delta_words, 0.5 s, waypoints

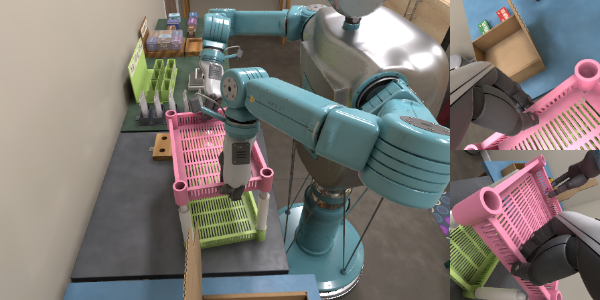R -59 505 693, -34 94 -7, 19 0 -98, 0, tips 16 40 124, 21 53 125, 4 54 125. L -8 503 437, -21 93 31, -16 -35 92, 0, tips 16 -40 124, 21 -54 125, 4 -55 125. Base. Camera 742, -1 68 74, 100 1 0

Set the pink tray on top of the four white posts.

R right 2 down 13 tipright 1t501519492i499490496m501494497 L down 10 away 1 tipaway 1 tipright 1t502482492i499514494m500507497 B500500500
